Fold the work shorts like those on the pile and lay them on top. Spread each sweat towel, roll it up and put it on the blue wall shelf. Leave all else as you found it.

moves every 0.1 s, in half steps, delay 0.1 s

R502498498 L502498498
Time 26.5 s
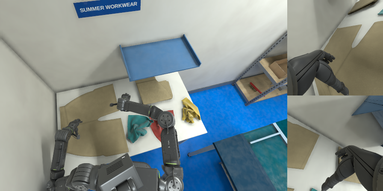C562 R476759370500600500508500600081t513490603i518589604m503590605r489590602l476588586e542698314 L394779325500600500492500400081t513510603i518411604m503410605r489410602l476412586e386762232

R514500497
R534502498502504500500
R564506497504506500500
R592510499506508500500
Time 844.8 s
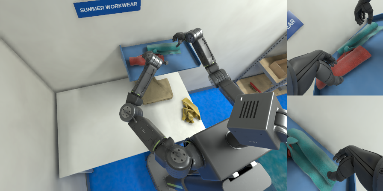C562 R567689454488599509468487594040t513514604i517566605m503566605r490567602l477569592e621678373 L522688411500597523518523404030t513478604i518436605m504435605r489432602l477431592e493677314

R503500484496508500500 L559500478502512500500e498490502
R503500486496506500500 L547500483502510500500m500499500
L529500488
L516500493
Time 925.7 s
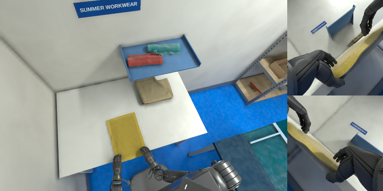C562 R513803285461571559461430559043t513512604i518569606m503566605r489567602l477567592e603748242 L471803273497571570503570429045t513490605i518433605m503433605r490433602l477431592e479739171

R504490494t500504500i500495500m500495500r500495500l500495500 L504488496t500496500i500505500m500505500r500505500l500504500
R504490494t500504500i500494500m500495500r500495500l500495500 L504488494t500496500i500505500m500505500r500505500l500505500
R504490496t500504500i500494500m500495500r500495500l500495500 L502488494t500495500i500505500m500505500r500505500l500505500
R502490498t500504500i500494500m500495500r500495500l500495500 L502486496t500495500i500505500m500505500r500505500l500505500
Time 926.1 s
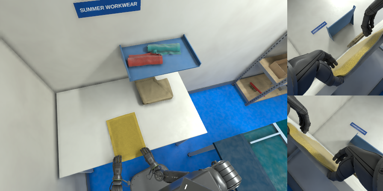C562 R513801285461571559461430559032t513516604i517562606m503560605r489561602l477560592e604747241 L472801272497571570503570429034t513486605i518440605m503440605r490440602l477437592e479739170

R502490500t500504500i500493500m500495500r500495500l500495500 L502488498t500494500i500505500m500505500r500505500l500505500
R500490504t500504500i500493500m500495500r500495500l500495500 L502490500t500494500i500505500m500505500r500505500l500505500
R500490504t500504500i500493500m500495500r500495500l500495500 L500490502t500494500i500505500m500505500r500505500l500505500
R500492506t500505500i500493500m500495500r500495500l500495500 L500492502t500494500i500505500m500505500r500505500l500505500
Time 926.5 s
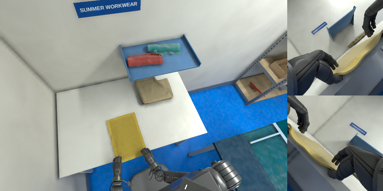C562 R513799285461571559461430559020t513521605i517553606m503554605r489555602l477554592e605747241 L472799272497571570503570429021t513479605i518446605m503446605r490446602l477444592e479738168

R500496506t500505500i500493500m500495500r500495500l500495500 L500494502t500494500i500505500m500505500r500505500l500505500
R498498506t500505500i500493499m500495500r500495500l500495500 L500496502t500494500i500505500m500505500r500505500l500505500
R498498506t500505500i500493499m500495500r500495500l500495500 L500498502t500494500i500506500m500506500r500505500l500505500
R498500506t499505500i500494499m500495500r500495500l500495500 L500500502t500494500i500506500m500506500r500505500l500505500
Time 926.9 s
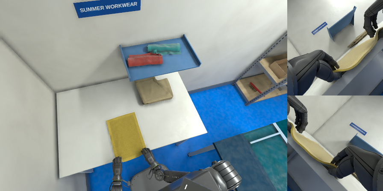C562 R513799286461571559461430559007t513526605i518545605m503548605r489548602l477547592e605747241 L471798272497571570503571429008t513472605i518452606m503452606r490452602l477450592e479738168

R499500508t499505500i500495499m500495500r500494500l500495500 L500500504t500494500i500506500m500506500r500505500l500506500
R499498508t500506500i500495499m500494500r500494500l500495500 Lt500493500i500506499m500506500r500505500l500506500
R500498506t500507499m500494499r500494500 Lt500492499i500507498m500506499r500506500l501506500
Rt500505499i500498499m500498499 Li500505498m501503498
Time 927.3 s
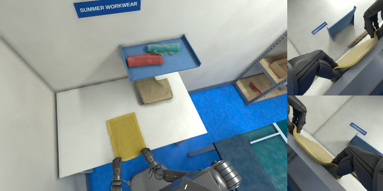C562 R513799287461571559461430559001t513528606i518542606m503543606r489541603l476541592e605747242 L471799273497571570503571429000t513470606i518456606m503458607r490458603l476457592e479738169

Rt501513496i499494498m501496498 Lt501483495i499510497m501506497
Rt501520493i499490496m501494497 Lt501477491i498513495m501507496
Rt502524491i498488495m501492496 Lt502474490i497514494m501508496
hold
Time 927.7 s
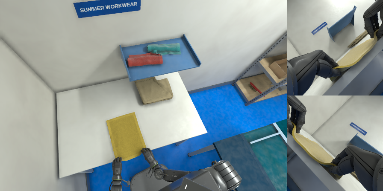C562 R513799287461571559461430559000t514529606i520541605m503542606r489538603l476540592e605747242 L471799273497571570503571429000t513468606i520457606m502458606r490462602l477460592e479738169

hold
Ri494490496 Li493512495m501508496
hold
R500498500i496489495 L500496502498500500500
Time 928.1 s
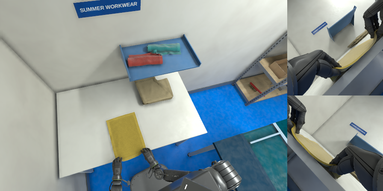C562 R513799287461571559461430559000t512531605i516542605m503540605r489538602l476540592e605747242 L471799273497571570503571429000t513468606i523458605m503458606r490462602l477460592e479738169

R500494502496500498500 L500492502494500498500
R498488504490500495500 L498486504488500499500
R496482506483498493500 L498480506482500497500
R497478508479498491500 L497476508478502498500
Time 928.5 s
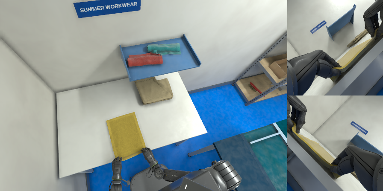C562 R512797287463575555459433563000t511531605i515542605m503540606r489538602l476540592e606747240 L471797274497575566503566425000t513468606i523458605m503458606r490462602l477460592e478737167

R495476510477496490500 L497476508476502498500
R495476512477496490500 L497476510476502498500
R495476514477496490500 L497478512476500498500
R495480514477498490500 L497480514476500498500
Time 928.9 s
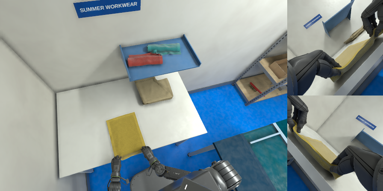C562 R511794289467583544454445570000t511531605i515542605m503541606r489538602l476540592e607747237 L470794275499583555504555417000t513468606i523458605m503458606r490462602l477460592e473735166

R495482514477498490500 L497484516474500498500
R495484516477498490500 L495486516474500498500
R495486518477498490500i501487495 L495486518474498498500
R493488521477500490500 L495488520476496498500
